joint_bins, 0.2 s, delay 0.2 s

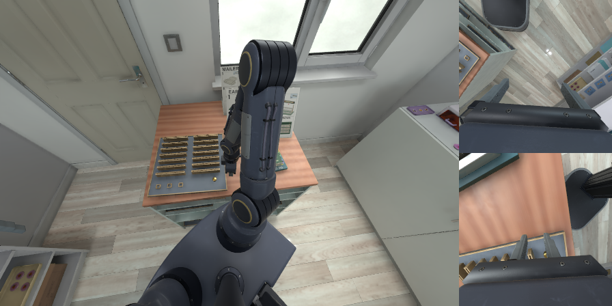R joints 6 21 -25 139 -37 15 -33, 262 -314 72, 0 0 -100, -64 77 0, 34. L joints 3 19 -9 82 -17 75 -8, 471 358 301, 0 0 -100, 0 100 0, 110. Torso joints 574. Base. Head -46 56. Camera 22 -51 756, 39 -40 -83, -72 -69 0

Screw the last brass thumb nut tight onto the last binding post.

118 142 144 118 129 133 127 78 128 128 128 128 128 128 128 255 128 128 128 128 128 128
